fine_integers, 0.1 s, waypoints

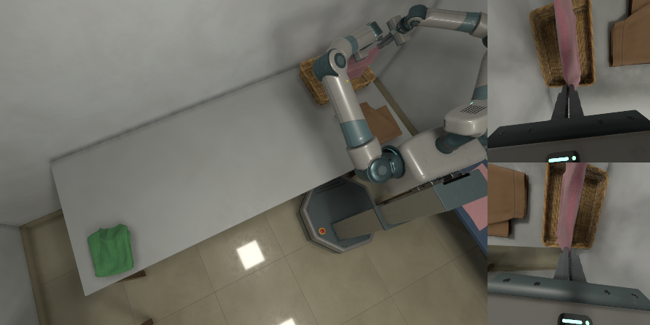R 701 -228 336, 26 2 -97, 96 9 26, 4. L 678 13 337, 26 3 -97, -96 -9 -26, 4. Base. Camera -66 857 1519, 30 -14 -94, -34 -94 3
70128,-22809,33609,19823,21851,2890,428,67784,1288,33683,-21753,19719,-2549,435,0,0,0

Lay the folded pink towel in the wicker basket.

70767,-22506,30609,19826,21827,2927,0,68423,1591,30183,-21681,19726,-2637,0,-30,15,0
